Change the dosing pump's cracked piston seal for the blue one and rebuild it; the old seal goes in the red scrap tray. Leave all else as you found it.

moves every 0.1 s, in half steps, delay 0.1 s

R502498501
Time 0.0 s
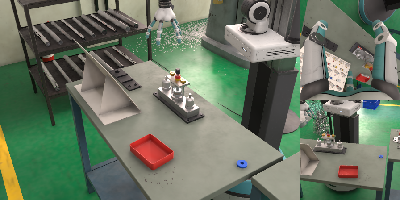C533 R513653633500600500520500402158t500410647i585472647m553573647r447573647l415472647e602541642

Ri502499499l498499499
Ri510497495l490497495
Ri519494489l481494489
Ri518494489l482494489
Ri516495489l484495489
Ri512496490l488496490
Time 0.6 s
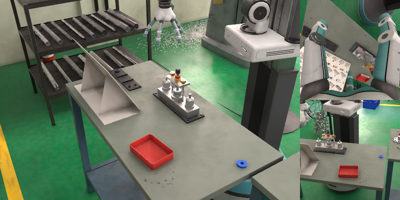C533 R513653633500600500520500402158t500410647i600467639m553573647r447573647l400467639e602541642

hold
Ri505499496l495499496
Ri502500499l498500499
B500504500
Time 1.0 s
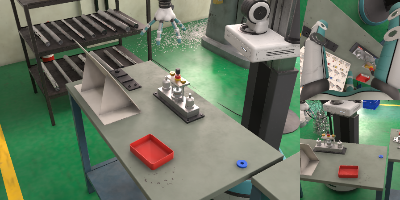C533 R513653633500600500520500402158t500410647i612464629m553573647r447573647l388464629e602541642

B499514500
B498527500
B498539499
Ri500499500l500499500 B498548499
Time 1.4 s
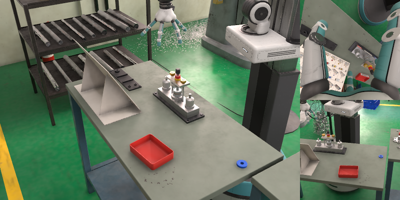C533 R514653628500600500520500402158t500410647i613464629m553573647r447573647l387464629e603541636

B498553499
B497553500
B497550500
B498544499
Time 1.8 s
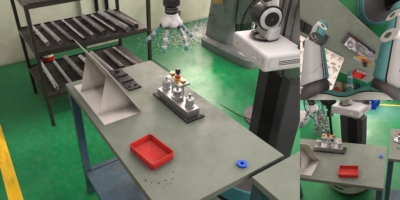C533 R520653605500600500520500402158t500410647i613463629m553573647r447573647l387463629e609541615

B498535499
B499522500
B500509500
hold
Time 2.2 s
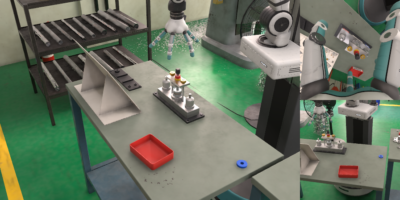C533 R524653590500600501520501402158t500410647i613463629m553573647r447573647l387463629e613541600

hold
hold
hold
hold
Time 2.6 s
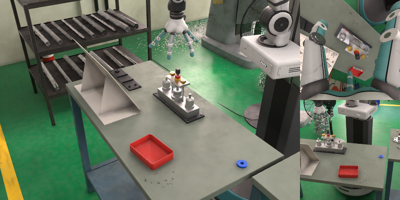C533 R524653591500600500520500402158t500410647i613463629m553573647r447573647l387463629e613541600

hold
hold
R502496500500504500500t500502500m499499500r501499500
R503494495500508500500t500505500m497496500r503496500
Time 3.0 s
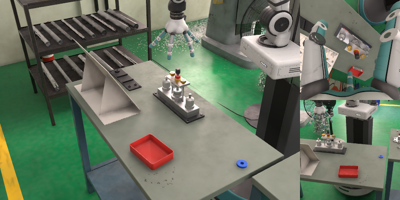C533 R524653591500600500520500402158t500410647i613463629m553573647r447573647l387463629e613541600

R502494489500514500500t500508500m495493500r505493500
R501498487500518500500t500510500m494492500r506492500
R503500485500522500500t500510500m494491500r506491500
R503500485498528500500t500508500m494491500r506491500
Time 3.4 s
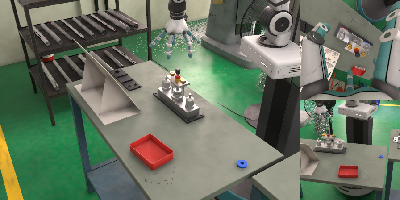C533 R524652588500600501510500401147t500418647i613463629m548566647r452566647l387463629e613541599

R503500485498532500500t500506500m494491500r506491500
R503502485500534500500t500505500m494491500r506491500
R503502485500534500500t500506500m493491500r507491500
R503502485500534500500t500507500m493491500r507491500
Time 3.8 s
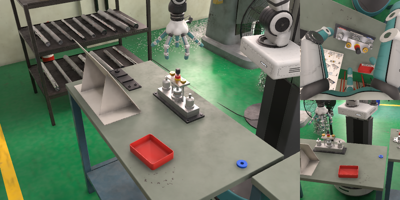C533 R524653584500600500487500401124t500428647i613463629m541555647r459555647l387463629e612541598

R503502487500534500500t500508500m493491500r507491500
R501502487500534502500t500508500m493491500r507491500
R501502487500534502500t500508500m493491500r507491500
R503502487498534500500t500508500m493491500r507491500
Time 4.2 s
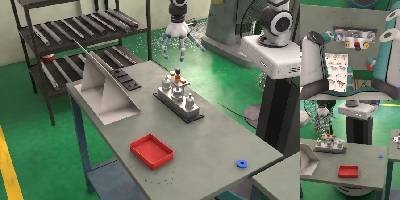C533 R524654581500600501461501408101t500436647i613463629m533545647r467545647l387463629e612542597

R503504487498534500500t500508500m493490500r507490500
R503504487500534500500t500509500m493490500r507490500
R503504487500534500500t500510500m493490500r507490500
R501504487498534500500t500511500m497495500r503495500
